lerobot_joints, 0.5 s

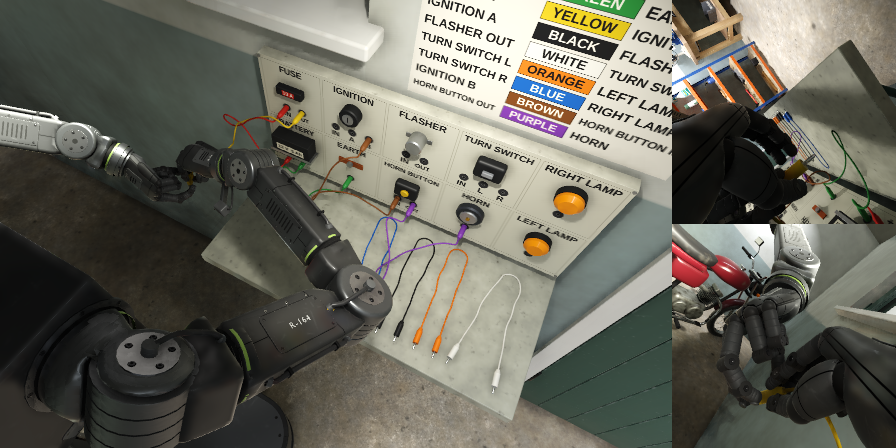R joints 54 26 -70 102 91 -39 -43, 431 112 176, 6 48 -87, -9 88 47, 3, tips 11 30 105, 21 44 106, 5 47 105, -8 34 49, -18 34 44. L joints 69 71 -99 126 116 -17 -146, 423 121 161, 77 -51 -39, 63 72 30, 22, tips 13 -21 105, 20 -56 106, 5 -56 105, -8 -34 51, -18 -33 47. Torso joints 765. Base. Camera 85 -420 868, 47 27 -84, 48 -88 -1
{"right_j1.pos": 53.6, "right_j2.pos": 25.7, "right_j3.pos": -70.4, "right_j4.pos": 101.9, "right_j5.pos": 91.5, "right_j6.pos": -38.7, "right_j7.pos": -42.8, "right_grip.pos": 4, "right_thumb_x.pos": 11.2, "right_thumb_y.pos": 29.9, "right_thumb_z.pos": 104.7, "right_index_x.pos": 20.7, "right_index_y.pos": 44.5, "right_index_z.pos": 106.1, "right_middle_x.pos": 4.6, "right_middle_y.pos": 46.8, "right_middle_z.pos": 105.4, "right_ring_x.pos": -8.4, "right_ring_y.pos": 34.0, "right_ring_z.pos": 48.7, "right_little_x.pos": -18.0, "right_little_y.pos": 33.8, "right_little_z.pos": 43.6, "left_j1.pos": 69.2, "left_j2.pos": 71.5, "left_j3.pos": -99.2, "left_j4.pos": 126.1, "left_j5.pos": 115.8, "left_j6.pos": -17.3, "left_j7.pos": -145.7, "left_grip.pos": 28, "left_thumb_x.pos": 12.5, "left_thumb_y.pos": -21.1, "left_thumb_z.pos": 104.9, "left_index_x.pos": 20.2, "left_index_y.pos": -56.0, "left_index_z.pos": 105.7, "left_middle_x.pos": 5.4, "left_middle_y.pos": -56.3, "left_middle_z.pos": 104.8, "left_ring_x.pos": -8.1, "left_ring_y.pos": -34.0, "left_ring_z.pos": 51.3, "left_little_x.pos": -18.4, "left_little_y.pos": -33.2, "left_little_z.pos": 46.7, "t1.pos": 764.7, "forward.pos": 0.0, "left.pos": 0.0, "turn_left.pos": 0.0}

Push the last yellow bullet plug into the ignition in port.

{"right_j1.pos": 53.7, "right_j2.pos": 25.7, "right_j3.pos": -70.4, "right_j4.pos": 102.0, "right_j5.pos": 91.4, "right_j6.pos": -38.7, "right_j7.pos": -42.7, "right_grip.pos": 0, "right_thumb_x.pos": 13.3, "right_thumb_y.pos": 41.5, "right_thumb_z.pos": 100.8, "right_index_x.pos": 18.7, "right_index_y.pos": 38.0, "right_index_z.pos": 103.8, "right_middle_x.pos": 4.6, "right_middle_y.pos": 42.2, "right_middle_z.pos": 103.9, "right_ring_x.pos": -8.4, "right_ring_y.pos": 35.4, "right_ring_z.pos": 47.3, "right_little_x.pos": -18.1, "right_little_y.pos": 35.2, "right_little_z.pos": 42.2, "left_j1.pos": 68.8, "left_j2.pos": 74.0, "left_j3.pos": -98.7, "left_j4.pos": 128.1, "left_j5.pos": 116.2, "left_j6.pos": -17.9, "left_j7.pos": -146.6, "left_grip.pos": 27, "left_thumb_x.pos": 12.5, "left_thumb_y.pos": -22.2, "left_thumb_z.pos": 104.9, "left_index_x.pos": 20.2, "left_index_y.pos": -56.3, "left_index_z.pos": 105.7, "left_middle_x.pos": 5.4, "left_middle_y.pos": -56.7, "left_middle_z.pos": 104.8, "left_ring_x.pos": -8.1, "left_ring_y.pos": -33.6, "left_ring_z.pos": 55.9, "left_little_x.pos": -17.4, "left_little_y.pos": -32.9, "left_little_z.pos": 49.0, "t1.pos": 764.7, "forward.pos": 0.0, "left.pos": 0.0, "turn_left.pos": 0.0}
